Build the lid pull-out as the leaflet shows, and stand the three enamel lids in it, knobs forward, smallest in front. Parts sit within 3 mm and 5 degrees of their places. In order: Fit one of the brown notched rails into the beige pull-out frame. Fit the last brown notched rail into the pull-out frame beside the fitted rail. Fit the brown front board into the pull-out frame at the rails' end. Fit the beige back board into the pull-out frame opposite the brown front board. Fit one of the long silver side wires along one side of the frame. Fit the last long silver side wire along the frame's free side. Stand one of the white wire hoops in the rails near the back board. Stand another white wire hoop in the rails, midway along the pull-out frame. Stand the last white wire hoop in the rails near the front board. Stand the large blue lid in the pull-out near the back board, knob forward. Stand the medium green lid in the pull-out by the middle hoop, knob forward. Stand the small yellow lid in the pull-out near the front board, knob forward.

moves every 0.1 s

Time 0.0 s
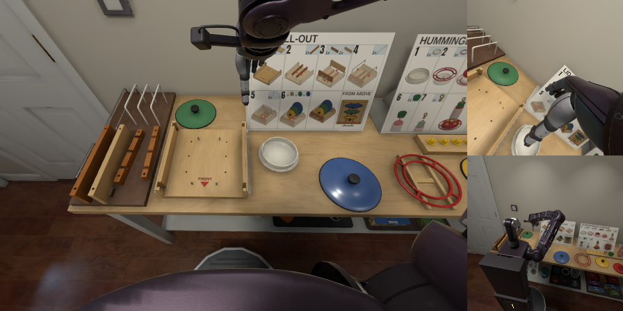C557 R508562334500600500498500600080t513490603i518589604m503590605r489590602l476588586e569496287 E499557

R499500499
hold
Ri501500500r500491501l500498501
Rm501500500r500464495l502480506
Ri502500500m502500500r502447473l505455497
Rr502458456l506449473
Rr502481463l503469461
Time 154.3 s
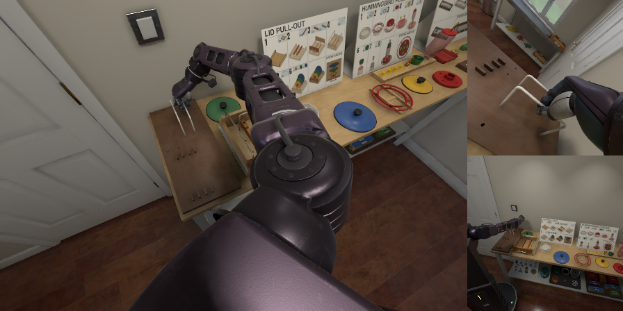C559 R455632381492600496411491456000t512535605i517543605m503543605r489542602l476544592e513570343 E444559

Rt501507498l501499500
R500498498r501498499
R500492498r501497499l500499500
R500483498
R501470498r500498499
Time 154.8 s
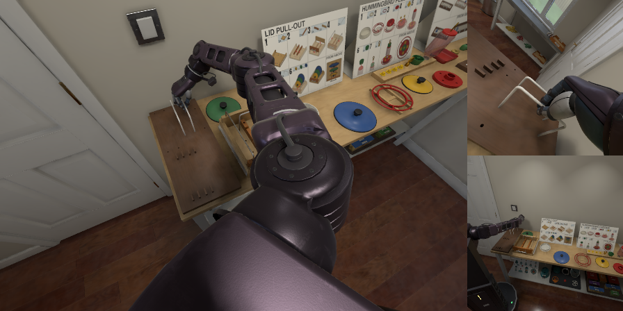C559 R456629381492600496411491456000t512534605i518543605m503542605r489540603l477544592e515569343 E444559

R501459498r500497498
R503451498500502500500r500499499e520474505
R506448496500504500500
R513453495500507500500
R520462494499511500500
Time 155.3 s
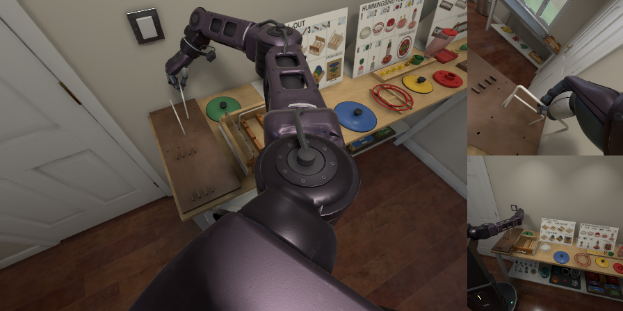C559 R458606380492600497408491461000t513535605i518543605m503542605r489538602l477544592e527557345 E444559

R528474492499516499500
R534484490499519499500
R538490489500522500500
R540494488499524500500
R541496488499524500500
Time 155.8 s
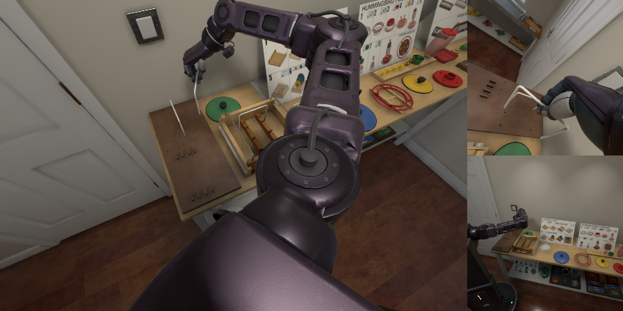C559 R475597376492600499400492495000t513535605i518543605m503542605r489538602l477544592e553551339 E444559

R541497488499524499500
R540498488499524499500
R540498488499524500500e540494470
R540500488499524500500
R540501489499524500500
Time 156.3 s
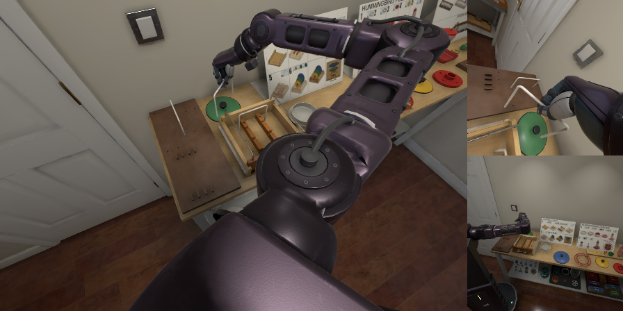C559 R496597371492600501407492537000t513535605i518543605m503542605r489538602l477544592e575547324 E444559

R540502489498524499500
R540503489498524499500
R539504489499524500500
R538506490499524500500e519493469
R533513491499521499500e515499475
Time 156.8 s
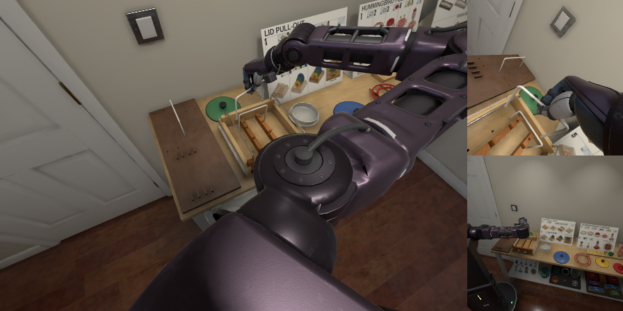C559 R517599366493600503431494572000t513535605i518543605m503542605r489538602l477544592e587541308 E444559

R528521492499517499500
R519530494499512500500
R512535496500509500500
R505535498
R501531499
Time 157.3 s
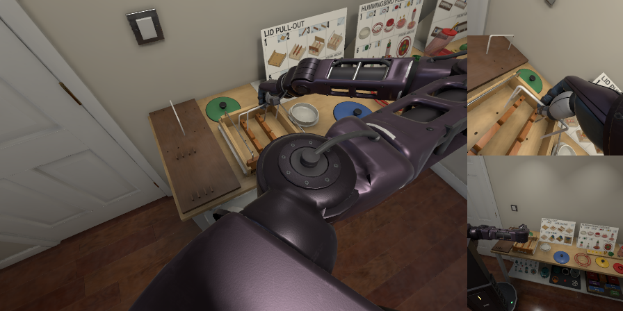C559 R527614364494600503447494585000t513535605i518543605m503542605r489538602l477544592e590546303 E444559

R499522500
R498513499
R498505499
hold
hold
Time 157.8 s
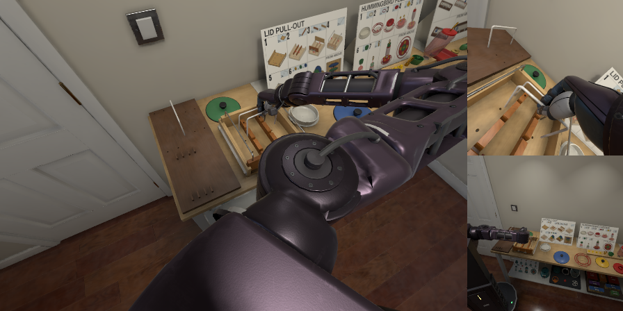C559 R527621364494600503447494585000t513535605i518543605m503542605r489538602l477544592e590550305 E444559

hold
hold
hold
hold
R498500500
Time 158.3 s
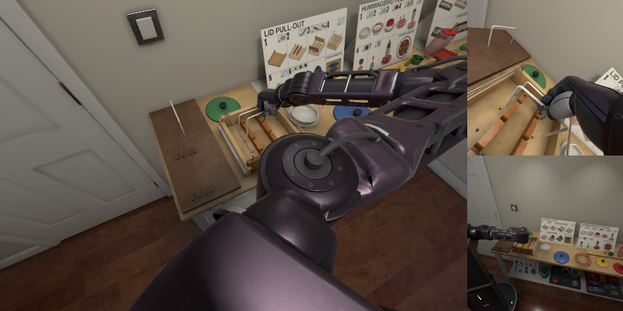C559 R527621364494600503447494585000t513535605i518543605m503542605r489538602l477544592e590549305 E444559

hold
R498500500
R498500500
hold
hold
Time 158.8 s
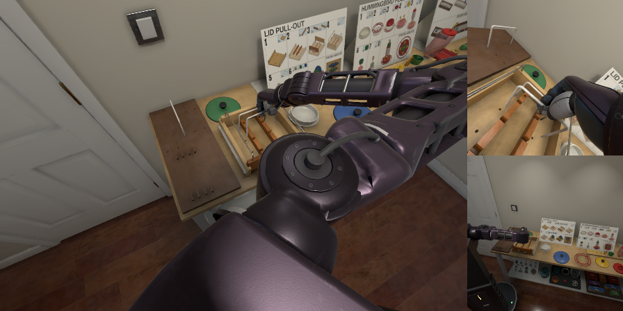C559 R527621364494600503447494585000t513535605i518543605m503542605r489538602l477544592e589550305 E444559

R499502499499500501500
R499505499
R500508499499501502500
R500509500499501503500
R500508500499500503500
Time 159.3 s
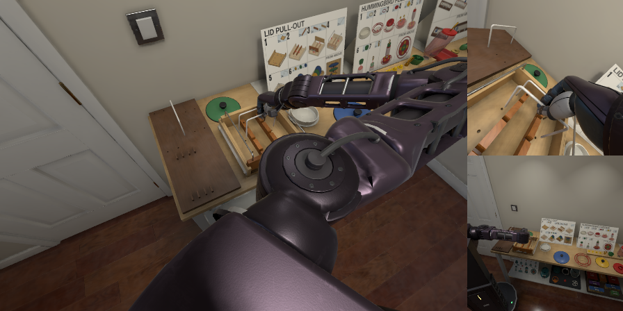C559 R527624364491600502448494585000t513535605i518543605m503542605r489538602l477544592e589551306 E444559

R499506499499500502500
R499503499
hold
hold
hold
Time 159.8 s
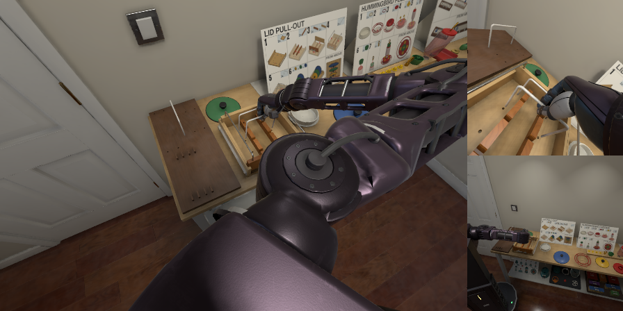C559 R527625364489599501448494585000t513535605i518543605m503542605r489538602l477544592e589551306 E444559

hold
R498500500
R498501500
R499502500500499501500
R499503500
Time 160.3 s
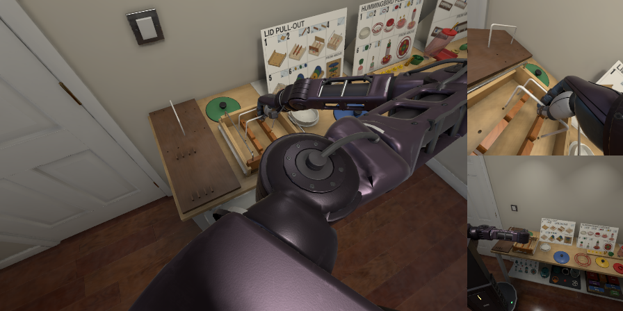C559 R527626364489599501448494585000t513535605i518543605m503542605r489538602l477544592e589551306 E444559

R499503500
R498503500
R499504499
R499504499
R499503500
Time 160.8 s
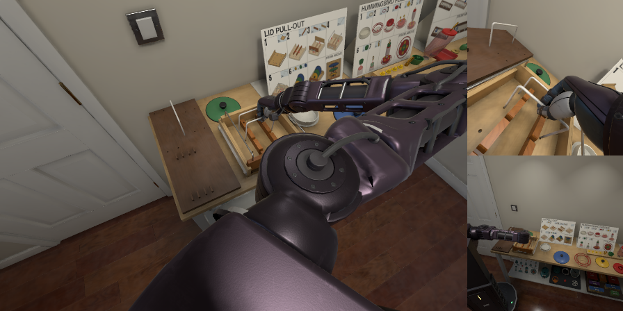C559 R527628364488599500447494585000t513535605i518543605m503542605r489538602l477544592e589552307 E444559

R499503500
R499503499
R499502499
hold
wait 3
R498499499
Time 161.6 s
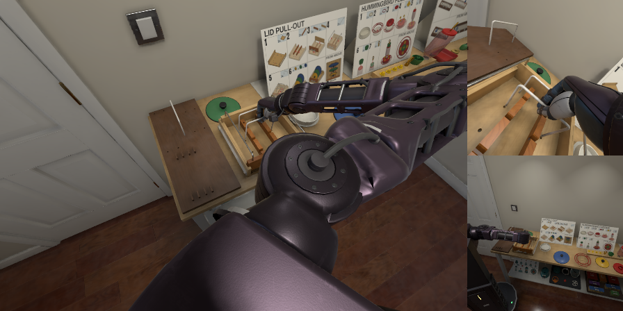C559 R527629364488599500447494585000t513536605i518543605m503542605r489538602l477544592e588553307 E444559

R499497499e500499500
R499496499e501500498
R499496498
R499496498
R499497499
